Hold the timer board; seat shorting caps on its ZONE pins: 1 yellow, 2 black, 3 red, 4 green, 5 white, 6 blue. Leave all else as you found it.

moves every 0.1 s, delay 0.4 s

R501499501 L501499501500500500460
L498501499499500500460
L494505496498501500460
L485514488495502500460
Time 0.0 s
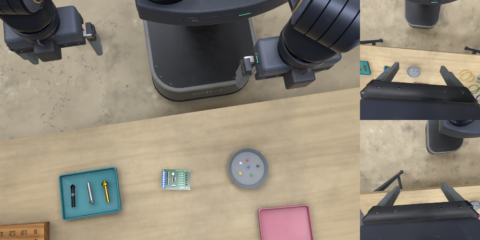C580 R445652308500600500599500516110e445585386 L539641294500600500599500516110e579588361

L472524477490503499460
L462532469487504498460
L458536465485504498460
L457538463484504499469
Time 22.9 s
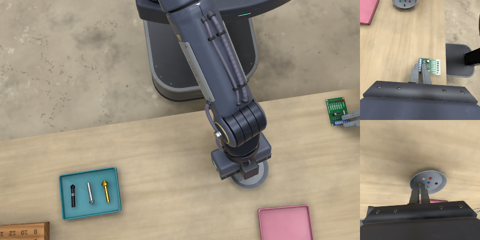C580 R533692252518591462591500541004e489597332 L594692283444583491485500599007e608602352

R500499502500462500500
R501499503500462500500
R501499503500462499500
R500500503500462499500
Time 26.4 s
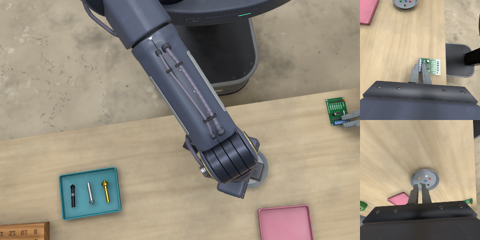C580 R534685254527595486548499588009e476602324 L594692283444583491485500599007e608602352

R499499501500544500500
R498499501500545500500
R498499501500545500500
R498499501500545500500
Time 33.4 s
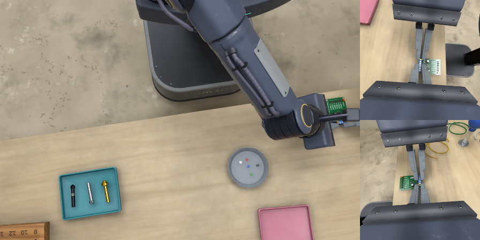C580 R588692283570571509514500401004e500608324 L594692283444583492485500599007e608602352

hold
hold
hold
hold
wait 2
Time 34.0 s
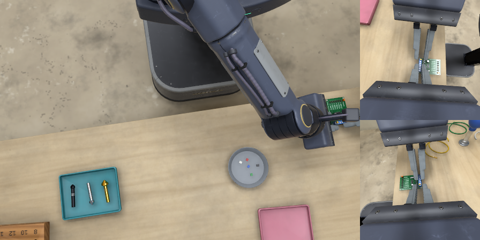C580 R588693283570571509513500401011e500608324 L594692283444583492485500599007e608602352

R500497500
R502495501
R505493502
R506492502
R505494501
R503496501
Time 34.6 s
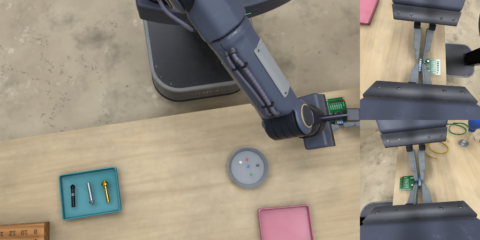C580 R588692283570571509514500401010e500608324 L594692283444583492485500599007e608602352

hold
hold
R499500500500500500489
hold
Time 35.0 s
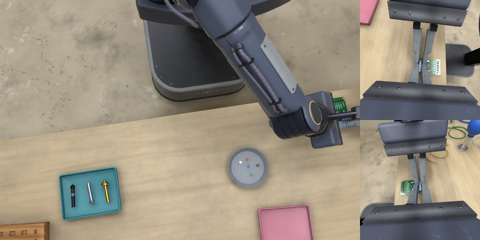C580 R591689283570571509514500401010e501608325 L594692283444583492485500599007e608602352

hold
R499499501
hold
hold
hold
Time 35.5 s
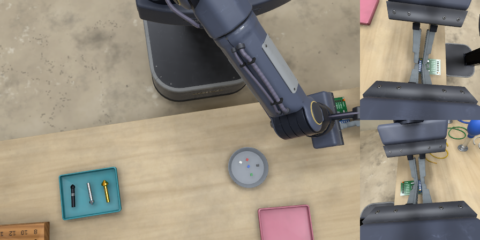C580 R591689283570571510514500401010e502608325 L594692283444583492485500599007e608602352

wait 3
R499497502
R498496503
R497496511
R497498520
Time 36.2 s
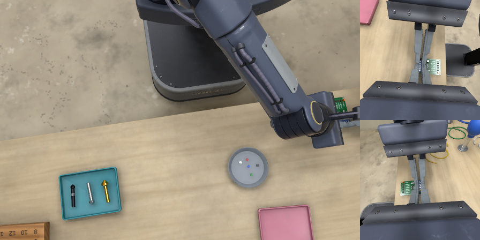C580 R591689283570571510514500401004e502608325 L594692283444583491485500599007e608602352

R496499525
R496501527
R497501520
R498500509
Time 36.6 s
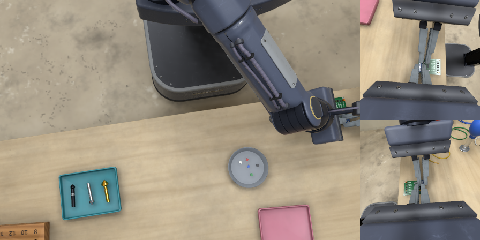C580 R590688287570571509513500401004e500605327 L594692283444583492485500599007e608602352

R498500503
R499500502
R499501501
R499502501
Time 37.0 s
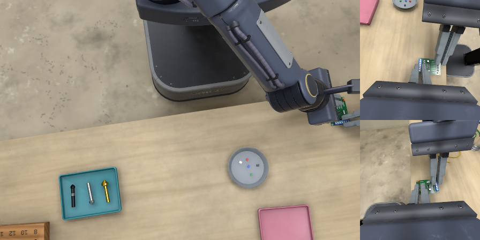C580 R589689295570571509513500401004e498602330 L594692283444583491485500599007e608602352

R499502501
hold
R499501501
hold
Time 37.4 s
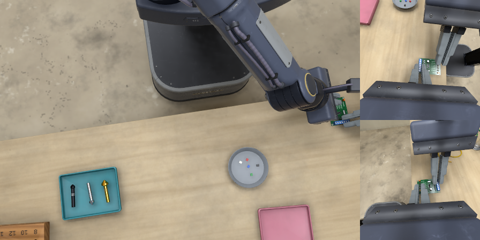C580 R589690296570571509513500401004e498602330 L594692283444583492485500599007e608602352

R499501500
hold
hold
R499500501
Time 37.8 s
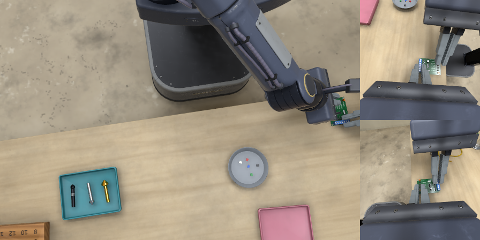C580 R589690296570571509513500401004e498602329 L594692283444583492485500599007e608602352

R499500501500500500504
hold
R499501501
R499502501
R499503501
R499503501
hold
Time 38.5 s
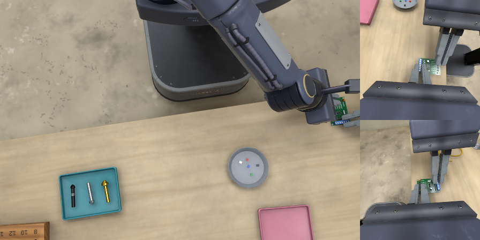C580 R589690296570571510514500401004e498603329 L594692283444583491485500599007e608602352

hold
hold
hold
R499499501500500500500
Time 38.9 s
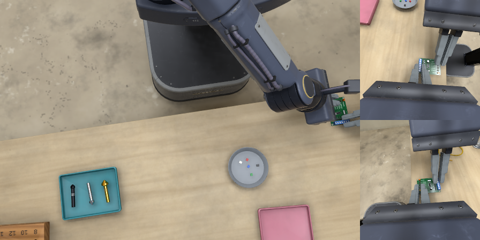C580 R589691296570571510514500401004e498603328 L594692283444583492485500599007e608602352

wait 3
R499499501500500500510
R499499501500500500505
hold
hold
R499498500
R499494500
R498489499500500501500
R494484497499500505500
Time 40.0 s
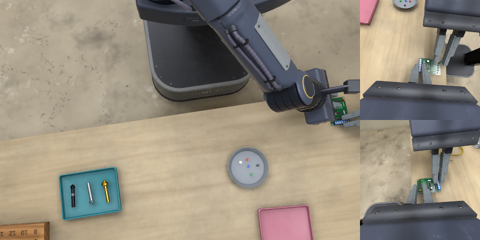C580 R589691296570571510514500401014e498603329 L594692283444583492485500599007e608602352

R487484491498500511500
R475491481497499522500
R463498472496499532500
R456500466494500539500
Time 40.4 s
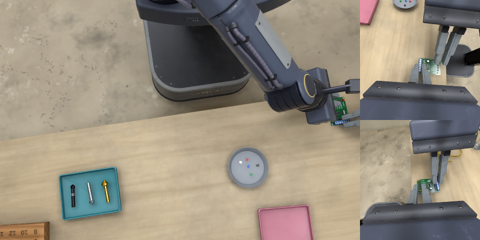C580 R588688295569572510514501401009e498600332 L594692283444583492485500599007e608602352

R453500464493500542500
R451499463493499543500
R452500464494499542500
R453501464494500541500
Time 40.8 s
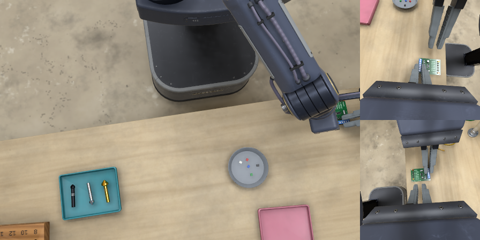C580 R576685285538592506515500401009e511601339 L594692283444583491485500599007e608602352

R455503466494500540500
R463506474495499533500
R474509483496499522500
R485510491498500512500
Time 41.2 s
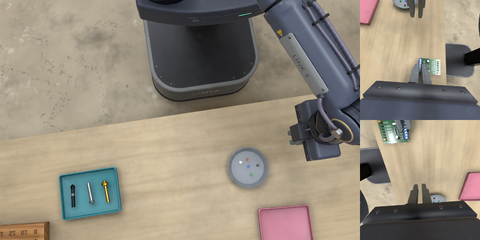C580 R556684269476597496515500401009e527619334 L594692283444583491485500599007e608602352

R494507498
R498504500
hold
R499500501500500501500
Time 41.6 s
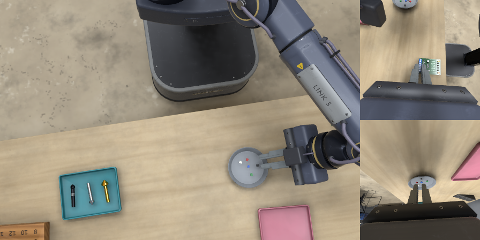C580 R542687258438578490516499401009e533636328 L594692283444583492485500599007e608602352

hold
hold
hold
hold
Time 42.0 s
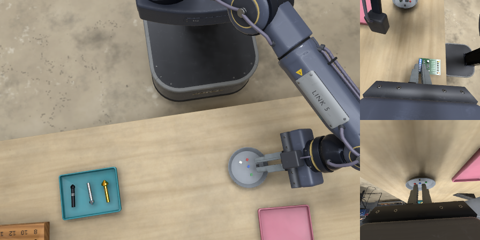C580 R542689258436576490516500401009e533638327 L594692283444583491485500599007e608602352

R498499501
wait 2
R498501501
R498503501
R498505501
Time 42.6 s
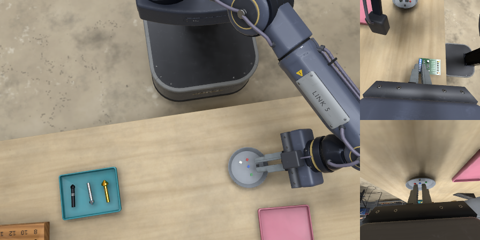C580 R542689258436576490516500401009e533638327 L594692283444583492485500599007e608602352

R498507500
R498506500
R499504500
R499502501
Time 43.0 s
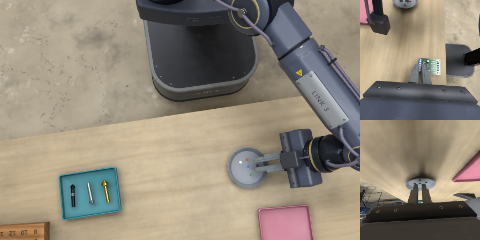C580 R542690258436576490516500401009e533638327 L594692283444583491485500599007e608602352

hold
hold
R499499501
R499499501500500499491
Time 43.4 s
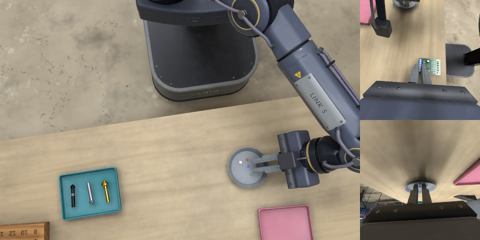C580 R541692257436576490516500401009e533639327 L594692283444583491485500599007e608602352

hold
hold
hold
hold
hold
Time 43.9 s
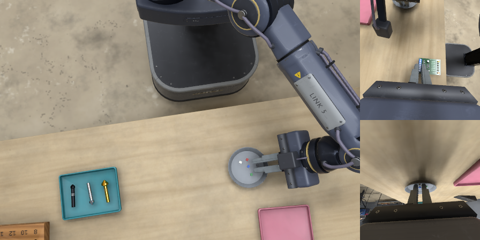C580 R541692258437577490516500401009e533638327 L594692283444583491485500599007e608602352

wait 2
R499494501
R499487501
R503482504500500496500
R509482507501500490500
R522488513503500478500
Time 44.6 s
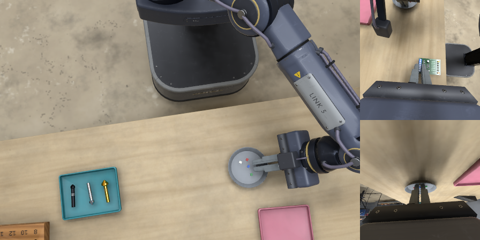C580 R541692258437577490516500401004e533638327 L594692283444583491485500599007e608602352

R534496520505500467500
R543498525506500460500
R546499526507501458500
R548499526507501456500
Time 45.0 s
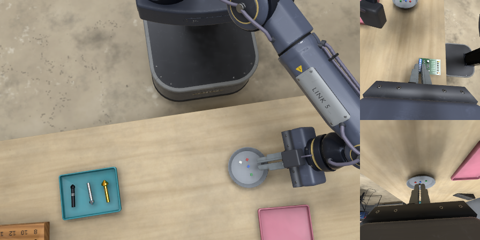C580 R545685259445583491516499401004e530629329 L594692283444583491485500599007e608602352

R548499526507500455500
R545499525506500457500
R543500524506501459500
R532506518505501469500
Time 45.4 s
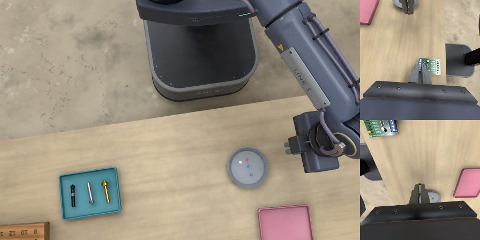C580 R564685270502600500515500401004e516609333 L594692283444583491485500599007e608602352

R521512512503501479500
R510514506501500489500e493510486
R502514502
R499509501500500499500
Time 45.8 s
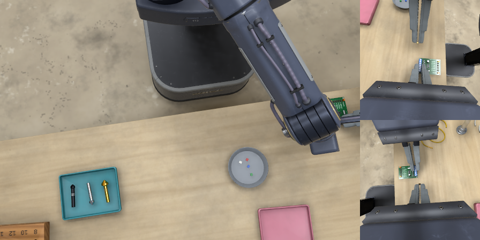C580 R584685281559580509514500401004e501605328 L594692283444583491485500599007e608602352

R499505501
R499503500
R499502500
hold
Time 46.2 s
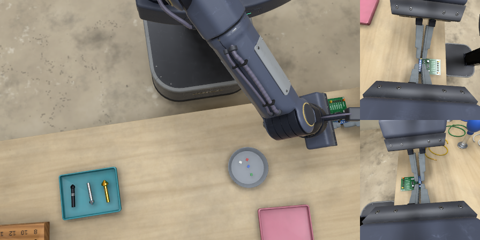C580 R588691283570571510514500401004e499608323 L594692283444583491485500599007e608602352

R499500501
hold
hold
R499500501500500500509
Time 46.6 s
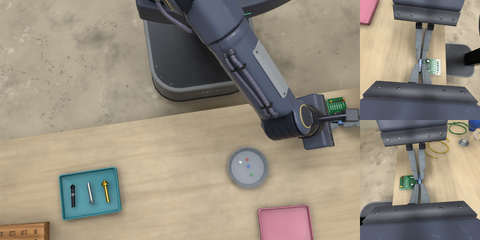C580 R588693282570571510514500401004e499609323 L594692283444583491485500599007e608602352

R499500501500500500510
R499500501500500500506
hold
hold
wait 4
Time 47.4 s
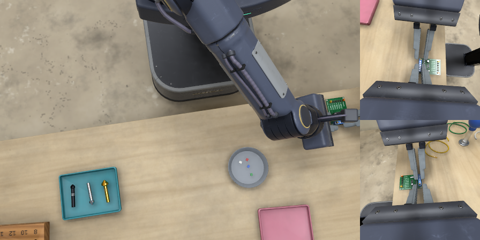C580 R588693283570571510514500401011e499609323 L594692283444583492485500599007e608602352

hold
R500497501
R502495501
R504492501
R506491502
R505493502
R503497501
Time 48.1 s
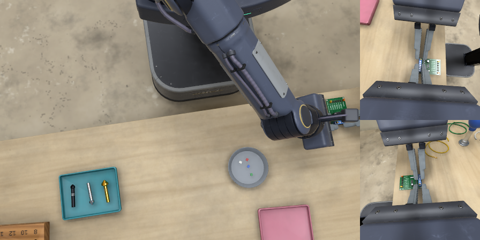C580 R588692283570571510514500401010e499608323 L594692283444583492485500599007e608602352

hold
R500499501
R499499501500500500490
R499499501
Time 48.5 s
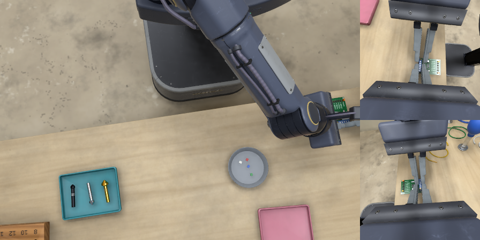C580 R590689283570571510514500401010e501608324 L594692283444583491485500599007e608602352

hold
hold
hold
hold
R499498501
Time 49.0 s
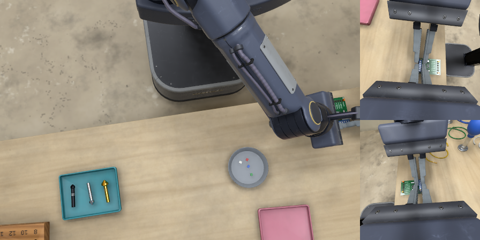C580 R591689283570571510514500401004e501608324 L594692283444583492485500599007e608602352

R499496503
R498496511
R497497520
R497499526
R499501527
R499501519
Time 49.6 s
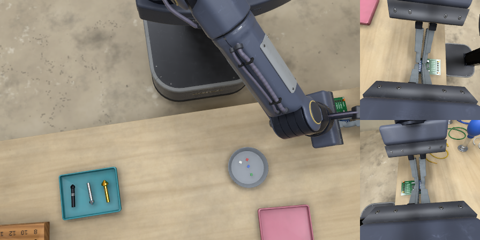C580 R591689284570571510513500401004e500607326 L594692283444583492485500599007e608602352

R499500511
hold
R499501501
hold
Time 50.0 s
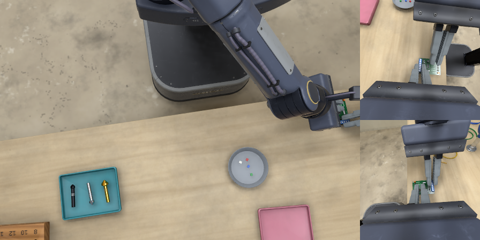C580 R590689294570571510513500401004e498602329 L594692283444583491485500599007e608602352

R499502501
R499502501
hold
R499501500
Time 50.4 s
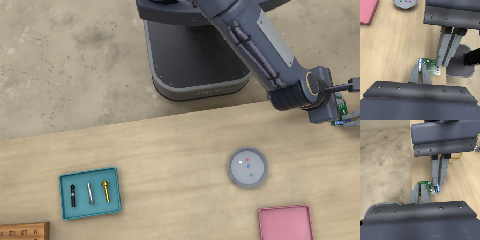C580 R590689296570571510514500401004e498602329 L594692283444583491485500599007e608602352

hold
R499501501
hold
hold
